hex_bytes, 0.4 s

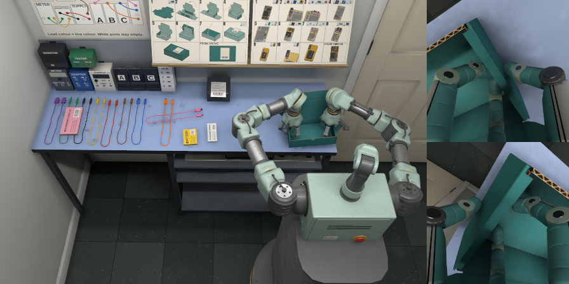R 532 1574 1159, 7 100 0, -100 7 -3, 43, tips 0 -32 147, 25 14 146, -24 14 146. L 349 1586 1158, 3 100 -2, -100 3 -3, 8, tips 0 17 145, 10 -7 141, -4 -6 140. Base. Camera 2421, -1 82 57, 100 1 0

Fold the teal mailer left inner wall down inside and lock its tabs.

8247D85DF800800800A2D8007AE7F783581D8107C981E8097E881183981880A802FFF8007F27FF7E980D8028198157F6800800800
